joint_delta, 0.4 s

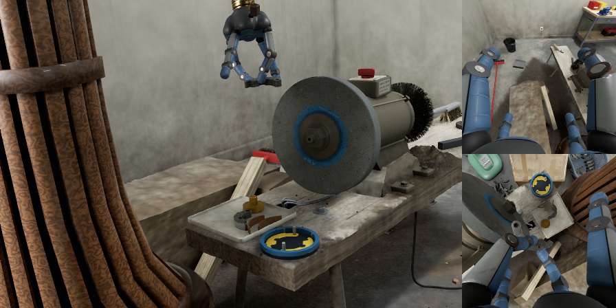R joints -92 -47 60 118 42 -107 -33, 377 -340 349, -24 -15 -96, 23 95 -21, 12, tips 0 -17 179, 129 0 171, -8 14 177, -115 0 177. L joints 80 31 -74 134 57 -75 128, 641 196 726, 66 -56 -50, -13 -74 66, 195, tips 0 110 179, 110 0 179, 0 -110 179, -110 0 179. Torso joints 417. Base. Camera -843 -719 510, 90 34 -27, 33 -94 -9

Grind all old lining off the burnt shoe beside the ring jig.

R623408371657420655276488t501517490m506477485r501500500 L498502502501501499502500 T498 B500500500
